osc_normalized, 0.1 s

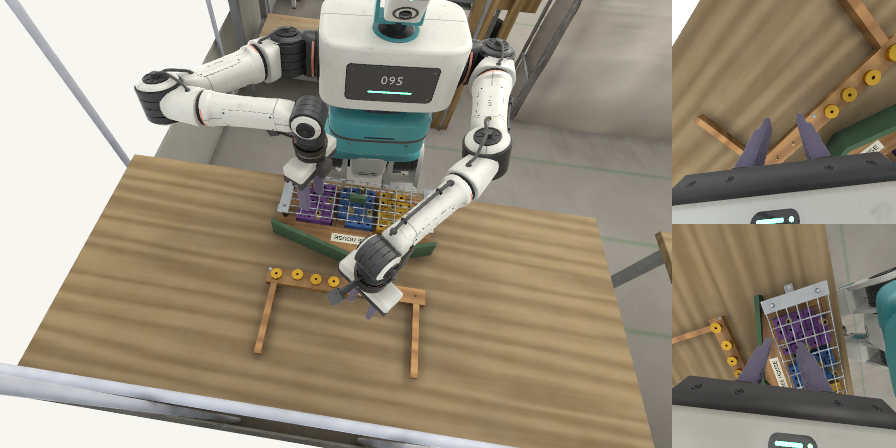R 329 -168 144, 0 0 -100, -85 53 0, 46. L 567 -37 68, 0 0 -100, -70 -72 0, 46. Base. Camera 826 -118 878, -50 1 -87, -4 100 4

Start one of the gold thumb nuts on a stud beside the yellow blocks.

[0.000, 0.000, 0.000, 0.000, 0.000, 0.000, 0.29, 0.000, 0.000, 0.000, 0.000, 0.000, 0.000, 0.29, -0.008, 0.000, -0.006]
